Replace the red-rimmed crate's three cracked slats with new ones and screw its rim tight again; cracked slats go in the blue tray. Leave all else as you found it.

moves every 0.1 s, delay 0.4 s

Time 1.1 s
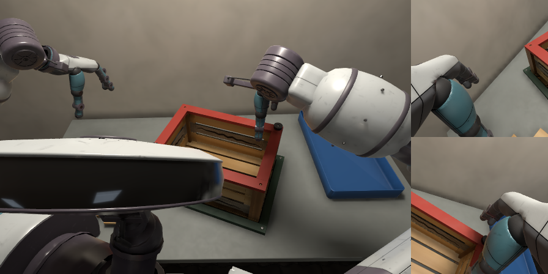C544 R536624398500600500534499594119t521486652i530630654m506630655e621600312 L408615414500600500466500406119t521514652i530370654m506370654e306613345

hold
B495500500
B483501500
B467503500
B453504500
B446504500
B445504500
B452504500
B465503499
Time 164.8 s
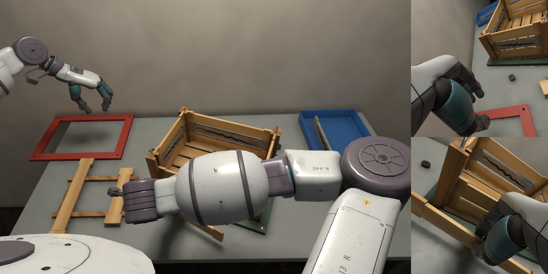C544 R471670353500600499547501588002t522545653i530569654m506568654e571594324 L395638434500600499406500466035t522469653i530414654m506415654e307595337

R510449509500498499500e512474482
R516456514500497499500e517482480
R520466518500496500500e520490479
R520478517500496500500
R517486515500497500500
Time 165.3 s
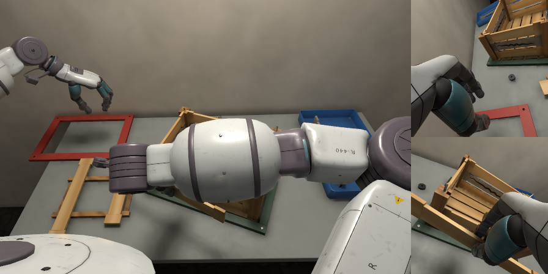C544 R472642354500600500547500588002t522545653i530568655m505568654e573578318 L395639433500600499406500466035t522469653i530414654m506415654e307596337

R517491516500497500500
R520491519500497499500
R521496518501496499500
R518502514501497500500e512506489 L500500500
R511509508e508507494
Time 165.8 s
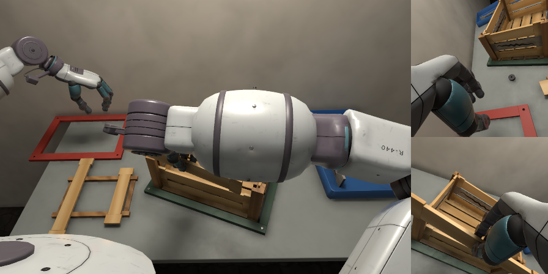C544 R481626361501600499541500591002t522545653i530568655m505568654e582573308 L395638433500600499406500466035t522469653i530414654m506415654e307596337

R504511503500499500500e504506498
hold
R499503500
hold
hold
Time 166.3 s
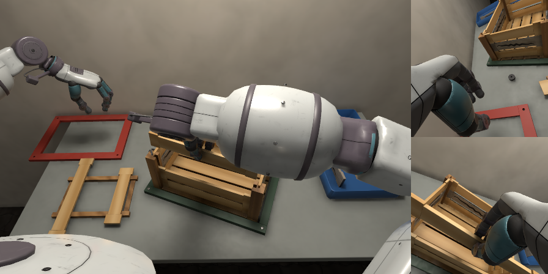C544 R490625369501600500537500593002t522545653i530568655m505568654e588577303 L395638433500600499406500466035t522469653i530414654m506415654e306596337

R501506499501499499500
R501511497502499498500
R501514497502498497500
R500513497502498497500
R500512498501499497500
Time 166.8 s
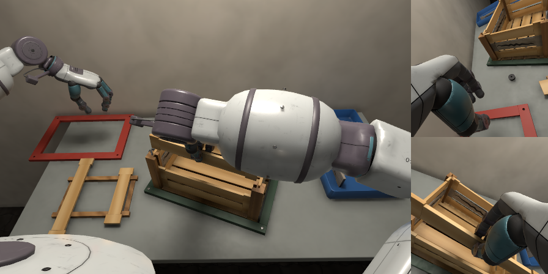C544 R490628369501600500536500593002t522545653i530568655m505568654e588578303 L395638433500600499406500466035t522469653i530414654m506415654e306596337

R500509499
R500505501
R501503502500501500500
R501501502500502500500
R500501502
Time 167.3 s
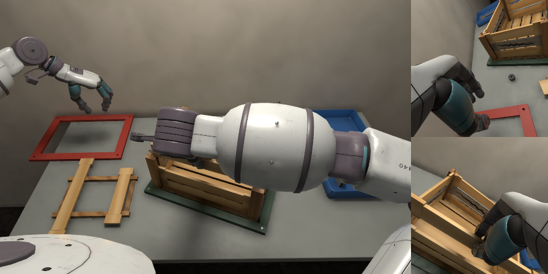C544 R491634368506600503533495594002t522545653i530568655m505568654e588580304 L395638433500600499406500466035t522469653i530414654m506415654e306596337

R498503501
R496505499500500501500e500500501
R497505498
R499504499501499501500
R501503500
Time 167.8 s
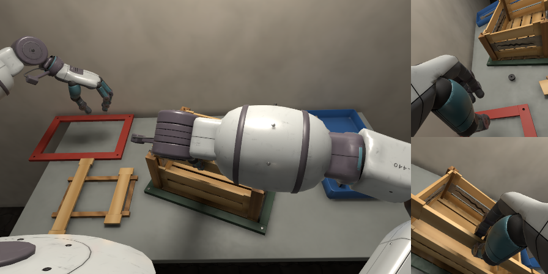C544 R491636368507600502535495594002t522545653i530568654m505568654e588581305 L395638433500600499406500466035t522469653i530414654m506415654e306596337

R502502502500498501500
R502501503500498501500
R501501503500498501500
R501501500
R501502499501500501500
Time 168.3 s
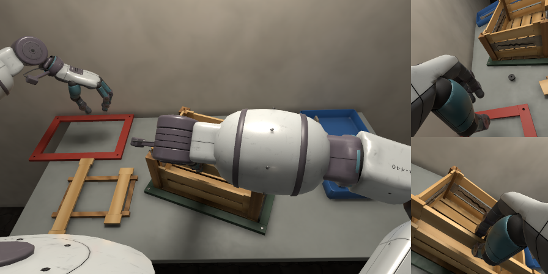C544 R490638368505600503534495594002t522545653i530568655m505568654e588582305 L395638433500600499406500466035t522469653i530414654m506415654e306596337

R501503499501501501500
R500503498t500516495i499488495m501493497
R500502499500501501500
hold
hold
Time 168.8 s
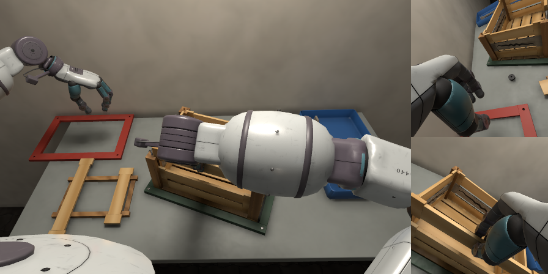C544 R491639369504600504532495595002t522545653i530568655m505568654e590583303 L395638433500600499406500466035t522469653i530414654m506415654e306596337

hold
R500505500
R500510500
R500517500499500500500
R500519500e498506503
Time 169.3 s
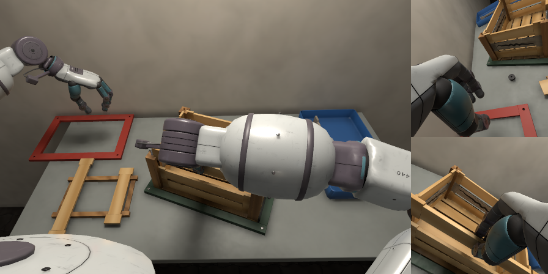C544 R491639368503600504533495594002t521545653i530568654m506568654e590584303 L395638433500600499406500466035t522469653i530414654m506415654e306596337

R500516500e499505502
R500510500
R500505499
hold
hold
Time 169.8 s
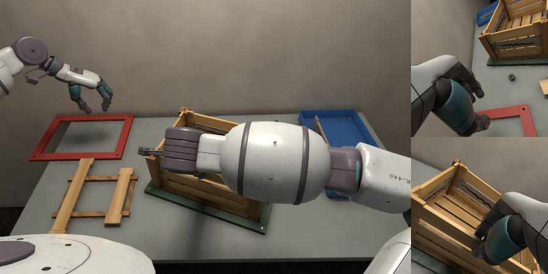C544 R491646368503600503533496594002t521545653i530568654m506568654e590587304 L395638434500600499406500466035t522469653i530414654m506415654e306596337

hold
R500501500t500508498i500495498m500497499
Rt501500500i500499500m500499500
Rt500499500i500501500m500501500
R500499500
R500494500t500500499i500501500m500501500
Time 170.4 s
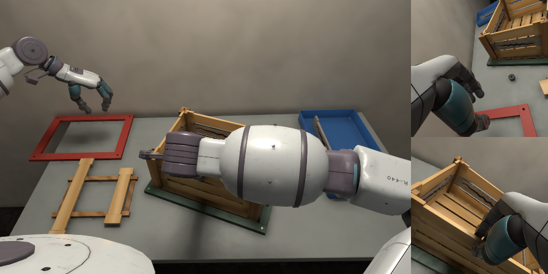C544 R491648368503600503533496594002t521545653i530568654m506568654e590588305 L395638433500600499406500466035t522469653i530414654m506415654e306596337

R500487500t500499500i500501500m500501500
R500478501t500495500i500505500m500505500
R500473503t500491500i500509500m500510500
R503474509t500490500i500512500m500512500e499485496
R506480517499500500500t500491500i500511500m500512500e498487497
R510488529t500495500
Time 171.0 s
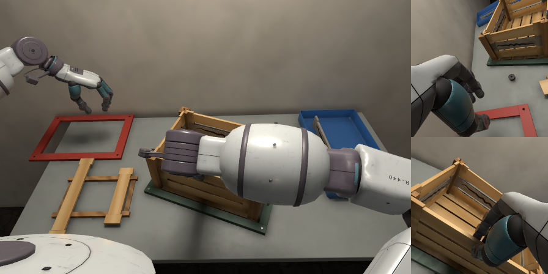C544 R491646368503600503533496594007t522542653i530570655m506570655e590588304 L395639434500600499406500466035t522469653i530414654m506415654e306596337

R513494540t500498500i500504500
R516497545500501501500e498506504
R516497544500501501500e496503505
R513497535500501500500e496502505
R509497527e496502505
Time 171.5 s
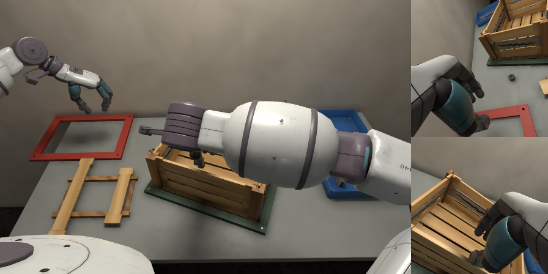C544 R492635373503600502533497594031t521531653i530583655m506584655e590582303 L395638433500600499406500466035t522469653i530414654m506415654e306596337

R508499525e496502505
R509498529e496502505
R513498537500501501500e493503508
R515498544e491506511
R515497544500501501500e490504511
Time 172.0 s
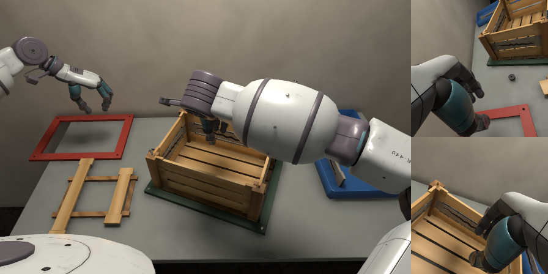C544 R501633395502600501535499594035t521530653i530586655m506586655e588584306 L395639433500600499406500466035t522469653i530414654m506415654e307596337

R513502537e491505510
R509511526e493506508
R505516516
R502519507
R501514502
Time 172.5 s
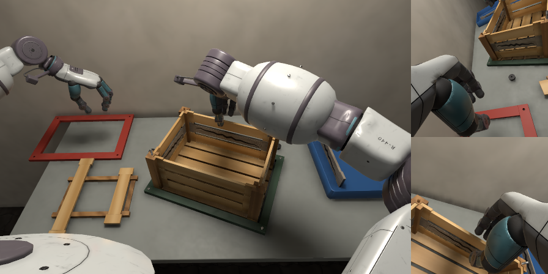C544 R508632414501600500536500593035t521530653i530586655m506586655e584586311 L395638434500600499406500466035t522469653i530414654m506415654e306596337

R500509499
R500503499
hold
hold
R500504500t500503500i500498500m500498500
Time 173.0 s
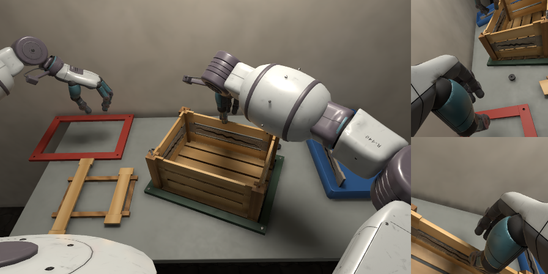C544 R511639422501600500536500593035t521530653i530586655m506586655e582590314 L395638434500600499406500466035t522469653i530414654m506415654e306597337

R500509500t500506500i500495500m500494500
R500515500t500506500
R500518500t500505500i500495500m500494500
R500517500500500501500t500504500i500495500m500494500
R500512500t500504500i500495500m500494500e501505500
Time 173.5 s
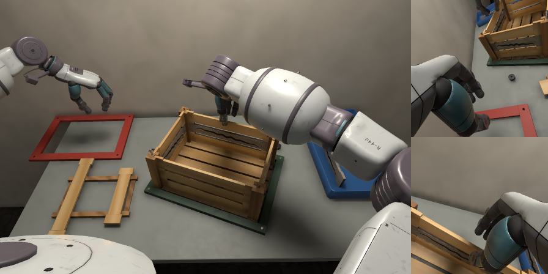C544 R511641422501600500536499593033t521531653i530585655m506585655e582591314 L395638433500600499406500466035t522469653i530414654m506415654e306597337

R500506500t500504500i500495500m500494500
Rt500504500i500495500m500494500
Rt500504500i500495500m500494500
Rt500505500i500495500m500494500
R500500500t500505500i500494500m500494500
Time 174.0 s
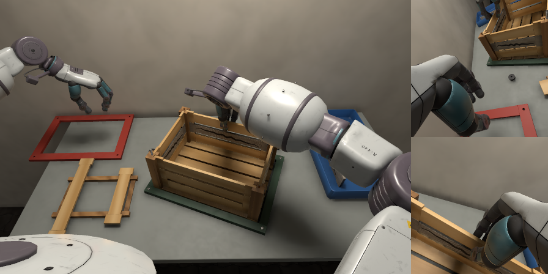C544 R511648422500600500536500593016t522539653i530577655m506575655e583595314 L395638434500600499406500466035t522469653i530414654m506415654e306597337

Rt499500500i500494500m500499499
Ri500494500
Rt500508497i500496498m500495497
Rt501516495i500493496m500493497
R500499499t502520493i499490494m500492497
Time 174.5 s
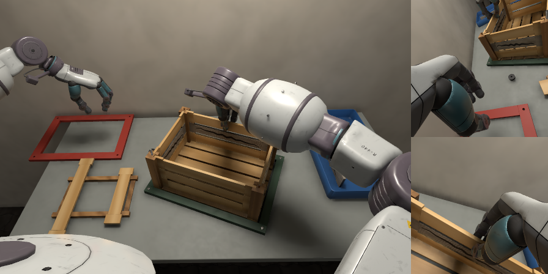C544 R511648422500600500536500593005t522543654i530570655m506569656e583595314 L395638434500600499406500466035t522469653i530414654m506415654e306596337

R500493500t502519494
R500486500i499489496m501492497
R500476500
R500467500e497482499
R500462500e496477498
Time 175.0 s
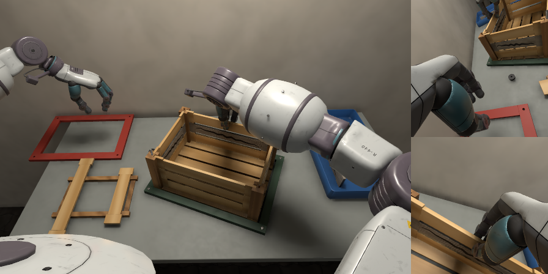C544 R511648422500600500536500593003t521545653i530568654m505568655e583595314 L395638434500600499406500466035t522469653i530414654m506415654e306596337

R500462500
R501469503
R502477508
R505492515499498500500
R508506522500497500500
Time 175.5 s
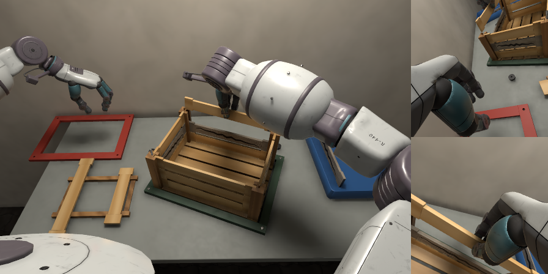C544 R511633422500600500536500593002t521545653i529568654m506568655e582588313 L395638433500600499406500466035t522469653i530414654m506415654e307596337

R511519532500496500500e491512511
R514527539500495500500e490514511
R515532542500495500500
R514534541501495500500
R512540534501496500500
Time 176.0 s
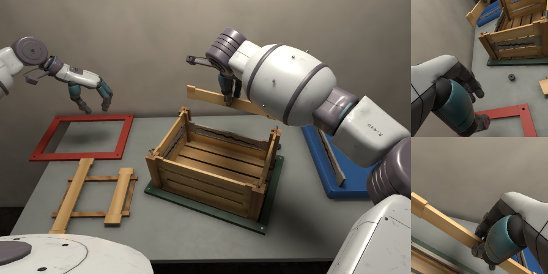C544 R513628429500600500533500594002t521545653i529568654m506568655e580586315 L395638433500600499406500466035t522469653i530414654m506415654e306596337

R509544527502497500500e491525511
R506547516502498500500e498524504
R502548506e501524502
R501547501e503523499
R500541500e502520499
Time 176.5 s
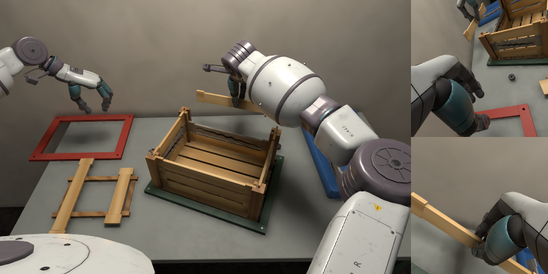C544 R520643447500600498526502597002t521545653i529568654m506568655e573596323 L395638434500600499406500466035t522469653i530414654m506415654e306596337

R500530499
R500520499
R500509500
hold
hold
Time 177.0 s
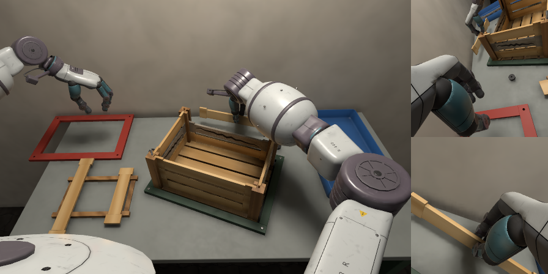C544 R522669451500600500524500597002t521545653i529568654m506568655e572608324 L395638433500600499406500466035t522469653i530414654m506415654e306596337

hold
R500503500500499500500
R500507500500498499500
R500510500501497499500
R499511500501497499500
R499511499501498499500
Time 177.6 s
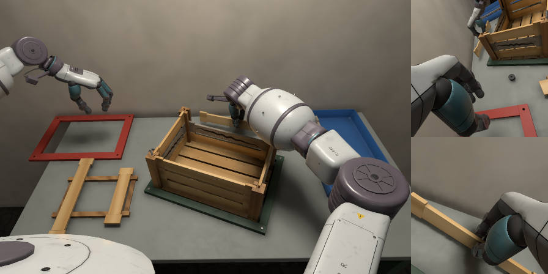C544 R522672451500600500524500597002t521545653i529568654m506568655e573611324 L395638433500600499406500466035t522469653i530414654m506415654e306596337

R499508500501498499500
R500504500
hold
hold
hold
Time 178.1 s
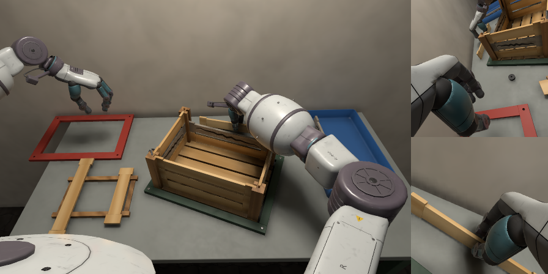C544 R522678451502600501519498598002t521545653i529568654m506568655e573614324 L395638434500600499406500466035t522469653i530414654m506415654e306596337

R500501500t501509498i500494498m500496499
Rt500499500i500499500m500499500
R500501500i500501500m500501500
R500500500
R500495500t500500499i500501500m500502500e500494500
R500488500i500502500e501490499
R500478500t500496500i500506500m500505500e501487499
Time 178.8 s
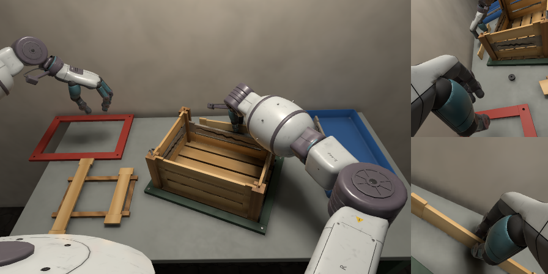C544 R522678451502600502519498598004t521544653i529569655m506568655e573614324 L395638433500600499406500466035t522469653i530414654m506415654e306596337

R500471499t500492500i500509499m500510499e502486498
R499464497t500490500i500511500m500512499e503482497
R498461494500501500500t500489500i500511500m500512499e504480496
R495458488500503500500t500494500e504478496
R494459482499504500500m500504500e506477493
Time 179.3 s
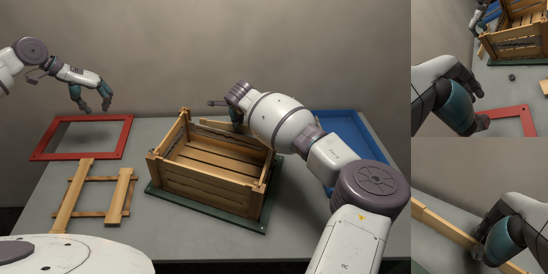C544 R522674451502600502519498598009t521542653i529572655m506571655e573611324 L395639434500600499406500466035t522469653i530414654m506415654e306596337

R493469479499504500500
R493481479499503500500i501500500
R493493481499503501500
R494496483499503501500
R492496476499504500500e507491493
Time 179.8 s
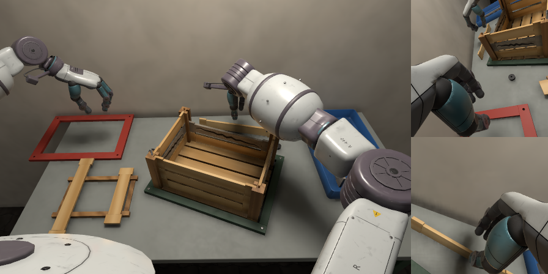C544 R520654446502600502522498598035t521530653i529585654m506585654e576601321 L395638434500600499406500466035t522469653i530414654m506415654e306596337

R489493468499505500500
R488490466499506501500
R490493470499506501500
R492503478
R495514487498502500500e502503499
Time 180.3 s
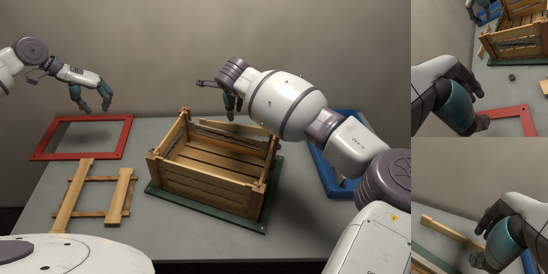C544 R516648437501600501527498596035t521530653i530586654m506586654e580596317 L395639434500600499406500466035t522469653i530414654m506415654e306596337

R498518494e501505500
R499515498e500506501
R500508500e500502500
hold
R500500500
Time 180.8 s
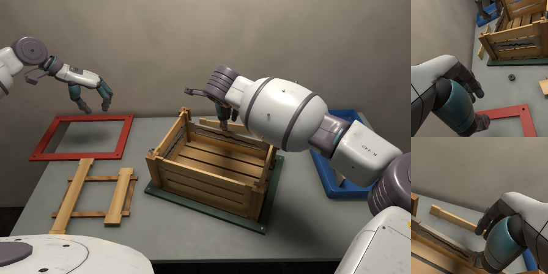C544 R511648422500600501536499593035t521530653i530586654m506586654e583595314 L395638433500600499406500466035t522469653i530414654m506415654e306596337

hold
hold
hold
R500504500t500503500i500497500m500497500 L499501496500501500500t500504500i500497500m500496500
R500509500t500504500i500495500m500496500 L498504491t500507500i500493500m500492500
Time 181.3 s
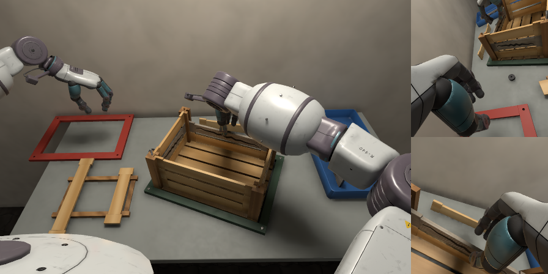C544 R510652422500600500536500593035t521530653i530586654m506586654e583596314 L395638433500600499406500466035t522469653i530414654m506415654e306595337

R500516500t500504500m500496500 L495508483500503500500t500511500i500490500m500490500
R500518500t500504500i500495500m500496500 L493511475500505500500i500492500m500492500
R501516500t500503500i500495500m500496500 L491515467500506500500
R501512500t500503500i500495500m500496500 L490517462500506500500e483520475
R500506500t500503500i500495500m500495500e501503500 L490517461499506500500
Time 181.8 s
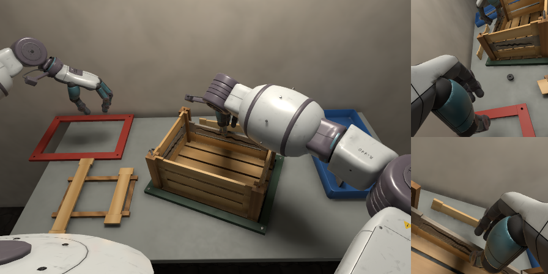C544 R510654422500600500536500593031t521532653i530583655m506583654e583597314 L394639432500600499406500467041t522472653i530411655m506411654e306596335

Rt500504500i500495500m500495500e500498500 L491516464499506500500
Rt500504500i500495500m500495500 L493512472499505499500
Rt500504500i500495500m500495500 L495510479499504499500
Rt500504500i500495500m500495500 L496509482499504500500
Rt500504500i500495500m500495500 L495509481500504500500
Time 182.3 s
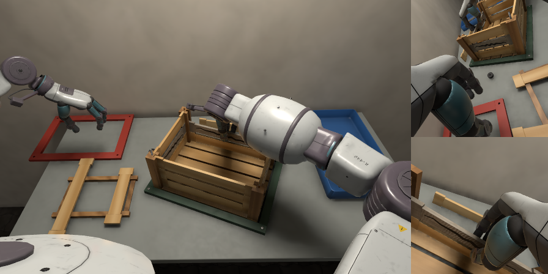C544 R511661422500600500536500593020t521536653i530576655m506578654e584602314 L390646417500600500403500475057t521481653i530403655m506403654e297604324

R500501500t500504500i500494500m500495500 L493512474500504500500
Rt500499500i500500499m500495500 L491515466499505500500
Rt500504499i499496498m500499499 L490517462499507500500
R500500499t501511497i499492497m500498498 L490517462499507500500
R500494499t502517495i499488496m501496497 L491518466500506500500
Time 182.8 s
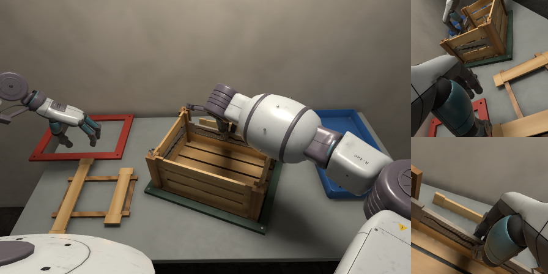C544 R511661422500600500536500593007t522542653i530569655m506570654e583601314 L386652404500600500401500484057t522481653i530403655m506403654e292610315

R500486499t502517494i500488495m501495497 L493519472500505500500
R500475500t501517494i500486495m501493497 L496522481499503500500
R500468500e499482498 L497524489
R500464501e498481499 L499520496499501500500
R499463500i498487495e498481498 L499513499e499498499
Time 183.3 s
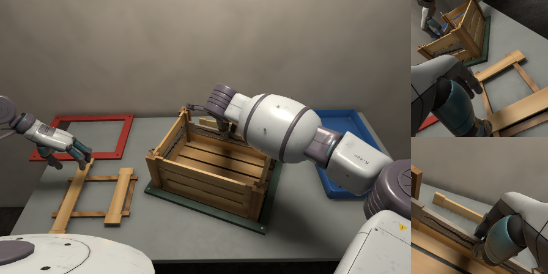C544 R511660422500600500536500593003t522544653i530568655m506569654e584601314 L381661385500600500400500495057t522481653i530403655m506403654e287618300

R500463500e498482498 L500507500
R500459500e496479498
R501462500500501501500e497482498
R502466500
R508471501500503500500
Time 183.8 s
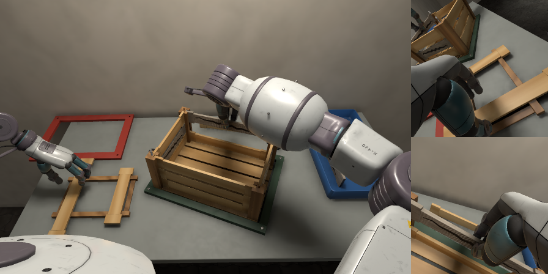C544 R511645422500600500536500593002t522544653i531567655m506568654e583593314 L379672379500600499400500498057t522481653i530403655m506403654e286621295

R517480501500505499500
R530489501500509500500
R542496500500513500500e512498488
R550500500500516500500e513496486
R553500501500517500500
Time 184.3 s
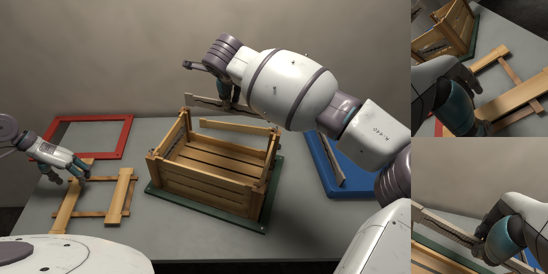C544 R512626422500600500538500593002t522544653i529567655m506568654e582584313 L379672379500600499400500498057t522481653i530403655m506403654e286620295

R555501501500518499500
R555500502500517499500e510500489
R555500502500517499500e508499491
R554500501499518500500e507500492
R554499501500518500500e506499493
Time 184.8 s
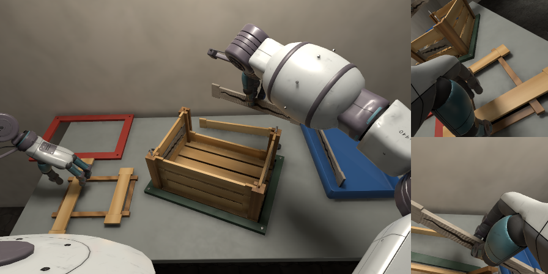C544 R534623421499600500558500581002t522544653i529567655m506568654e587583306 L379672380500600499400500498057t522481653i530403655m506403654e286620295

R554500501500517499500e505500494
R554501501500517499500e504502496
R555503501500518499500e503504498
R554507502500517499500e502503498
R552515501500516499500
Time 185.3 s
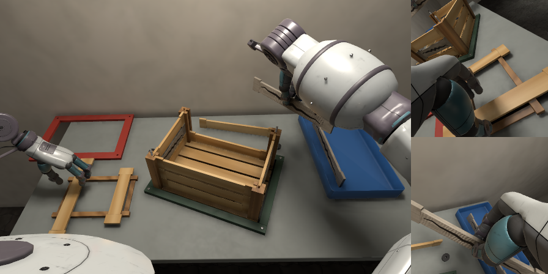C544 R562623421499600500581501559002t521544653i529567655m506568654e592583301 L379672380500600499400500498057t522481653i530403655m506403654e286620295

R549522501500516499500
R545529501500515499500
R540537501500513499500e501516503
R535542501500511499500e500517505
R531544501500510499500e499519506
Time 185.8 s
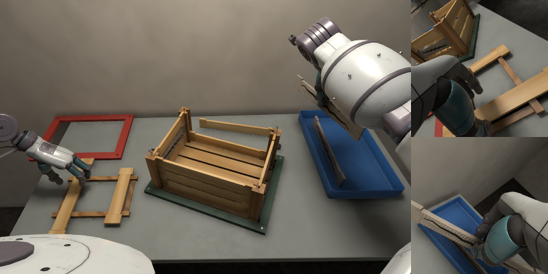C544 R590626421499600500595501531002t522544653i529567655m506568654e593585300 L379672379500600499400500498057t522481653i530403655m506403654e286620295

R528545501500509499500e499522505
R522543501500507499500e499522504
R515540500500505499500e499519504
R507528500
R502518500
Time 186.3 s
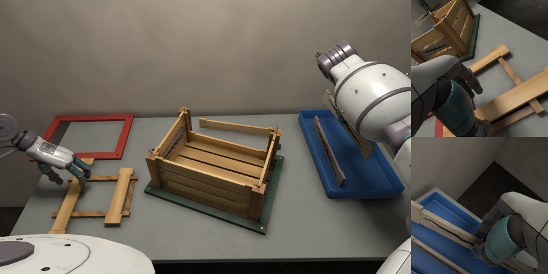C544 R611645421499600500600501509002t521544653i529567655m506568654e593595303 L379672380500600499400500498057t522481653i530403655m506403654e286620295

R499509500
hold
hold
hold
R500504499501500500500 L500504500
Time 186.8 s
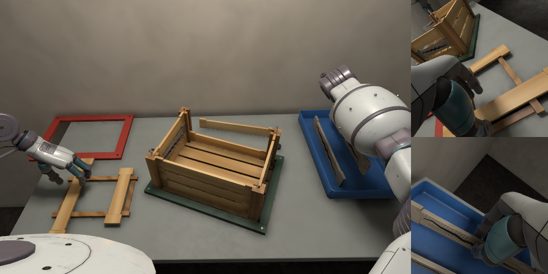C544 R618662421500600500600500501002t521544653i529567655m506568654e593603304 L379672380500600499400500498057t522481653i530403655m506403654e286620295

R499509499502500499500 L500510499
R499516499503500499500 L500517499501500500500
R498520499503500498500 L499520499
R498522498503499498500 L499518499501499500500
R498520499503499499500e504506496 L500513499
R500515499 L500507500
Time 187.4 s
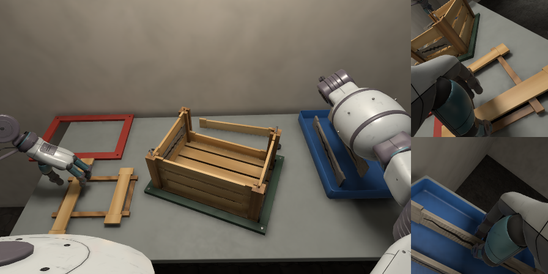C544 R618665421500600501600500501002t521544653i529567655m506568654e594605304 L379673380500600499400500498057t522481653i530403655m506403654e286620295

R500510499 L500502500
R500505500
hold
hold
R500500500
